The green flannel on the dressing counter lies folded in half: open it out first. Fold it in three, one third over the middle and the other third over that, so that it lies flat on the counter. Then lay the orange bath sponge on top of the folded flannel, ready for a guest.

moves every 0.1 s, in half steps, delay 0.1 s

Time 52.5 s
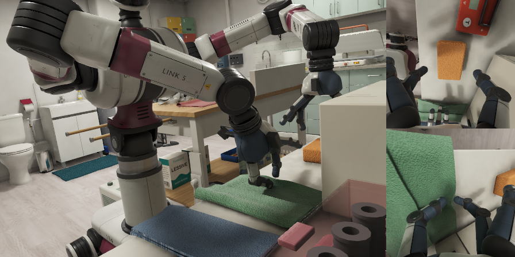C511 R537563407534588532564453561011t500484644i523596634m500513645r477596634e447478375 L583547446500600500574500432093t500556645i523398629m500446647r477397629e581466522

R504506505477500526500t500502500i500495504m500497499r500495504
R508508507469500533500i500494504r500494504
R508510507465500535500t500500501i500496502m500498500r500496502
R508508507467500536500t500499501i500499501m500499500r500499501
R506508506472500532500t500498501i500502499m500499500r500502499
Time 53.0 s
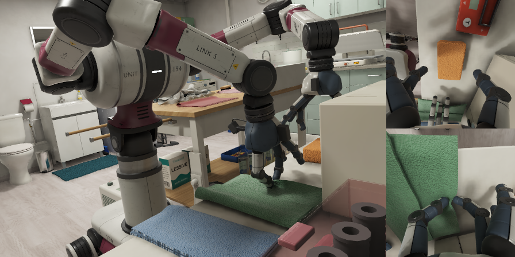C511 R538564408507599507572490568009t500487643i523590639m500513646r477590639e466469389 L583547446500600500574500432093t500556645i523398629m500446647r477397629e581466522

R504508505482500519500i500504497r500504497
R500506500i500504497m500500501r500504497
Ri500505496r500505496
Ri500505497m500501501r500505497
R500500500t500498501i500504497r500504497
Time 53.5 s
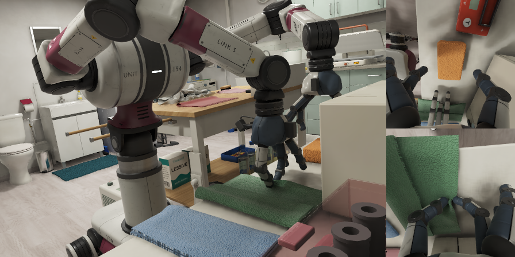C511 R539565408499600499573502569009t500485644i523596634m500512645r477596634e471468394 L583547446500600500574500433093t500556645i523398629m500446647r477397629e581466522

Ri500503498r500503498
Ri500502498r500502498
R500502500
R500500500
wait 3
Ri500504496r500504496
hold
Rt500498500i500503498m500503500r500503498
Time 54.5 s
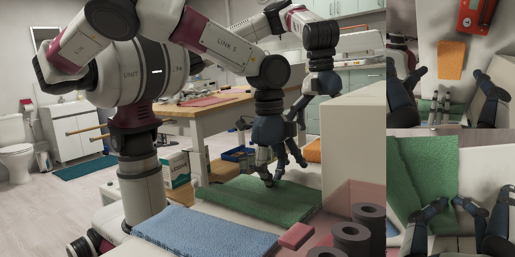C511 R539564408499600499573502569011t500484645i523597634m500513646r477597634e471468394 L583547446500600500574500432093t500556645i523398629m500446647r477397629e581466522

Rt500497501m500505501
Rt500496501i500504496m500505501r500504496
Ri500504496r500504496
Rt500496500i500503497r500503497
R503504499500514500500
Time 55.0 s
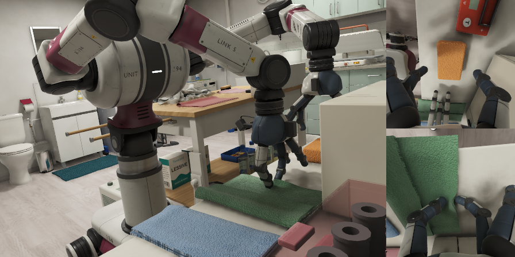C511 R539564408499600499573502569018t500481645i523602630m500518647r477602630e471468394 L583547446500600500574500432093t500556645i523398629m500446647r477397629e581466522

R507508497500534500500
R506508494500546500500
R504506493500552500500
R503506495500540500500t500498501
hold
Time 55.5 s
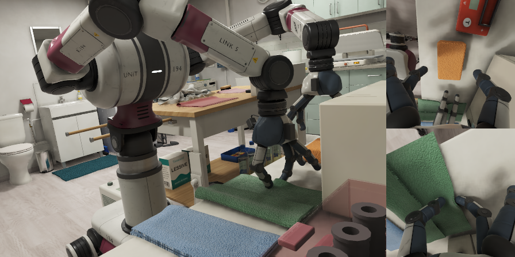C511 R540565407498600499592502538020t500480644i523602629m500517646r477602629e473467397 L583547446500600500574500432093t500556645i523398629m500446647r477397629e581466522

hold
R498506499501500498500m500500501
R495504497503500495500t500503501m500497500
R491504495504500489500m500495500
R490504497508492482500t500504501m500494500e461498463
